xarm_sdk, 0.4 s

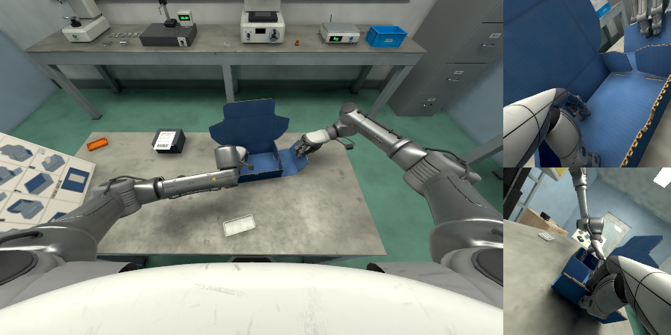R 610 -228 55, -7 40 -91, -16 90 40, 0, tips 18 44 134, 25 57 135, 7 57 135, -11 45 62. L 575 45 17, 0 0 -100, -98 22 -1, 66, tips 12 -9 133, 26 -93 135, 7 -91 134, -11 -44 70. Base. Head 0 56. Camera 123 -1 676, 56 0 -83, 0 -100 0
right.set_servo_cartesian([609.9, -227.6, 55.1, 156.2, 0.2, -170.1])
right.set_gripper_position(0)
right.move_thumb(17.5, 44.0, 133.5)
right.move_index(25.3, 56.9, 135.5)
right.move_middle(6.8, 56.7, 135.0)
right.move_ring(-10.8, 44.8, 62.4)
left.set_servo_cartesian([575.2, 44.7, 17.5, -179.7, -0.1, -102.6])
left.set_gripper_position(544)
left.move_thumb(11.9, -9.2, 133.1)
left.move_index(26.0, -92.8, 134.8)
left.move_middle(6.5, -90.7, 134.2)
left.move_ring(-10.7, -43.9, 69.7)
base.move(0.0, 0.0, 0.0)
head.move(0.0, 56.0)

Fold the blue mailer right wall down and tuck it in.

right.set_servo_cartesian([608.7, -211.2, 81.4, 169.4, 0.4, -170.4])
right.move_thumb(22.5, 84.9, 108.6)
right.move_index(19.8, 33.9, 123.8)
right.move_middle(4.8, 35.9, 122.7)
right.move_ring(-10.9, 47.1, 60.2)
left.set_servo_cartesian([573.0, 47.3, -0.2, -179.9, 0.1, -102.3])
left.set_gripper_position(564)
left.move_thumb(12.0, -8.5, 133.7)
left.move_index(25.9, -93.4, 135.1)
left.move_middle(6.4, -93.8, 135.4)
left.move_ring(-10.7, -43.9, 69.8)
base.move(0.0, -0.1, 0.0)
